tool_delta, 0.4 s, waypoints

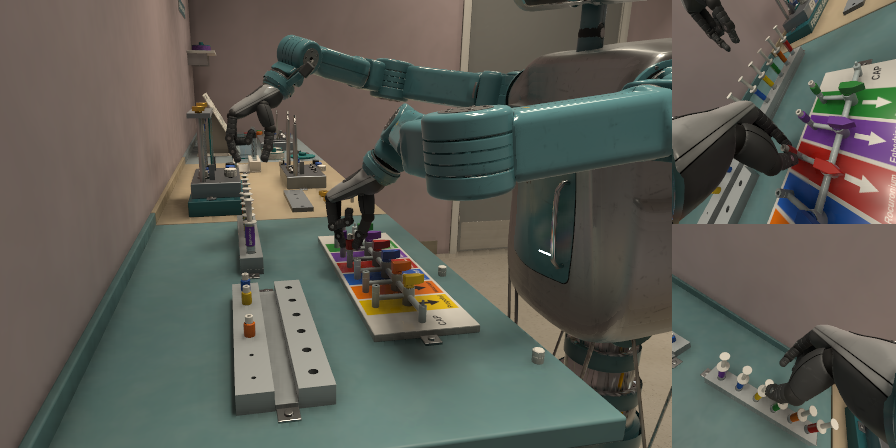R -162 142 1017, 5 97 -24, -98 0 -20, 21, tips 15 22 124, 15 72 125, 6 44 74. L 23 275 895, 0 100 1, 91 1 -40, 3, tips 15 -33 124, 16 -58 125, 6 -45 63. Base. Camera 335, 0 26 96, 100 0 0

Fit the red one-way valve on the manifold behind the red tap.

R500500500500499501501t500500500i500500500m500500500 L500500495500500500506t500506500i499493500m500501501 B500499500
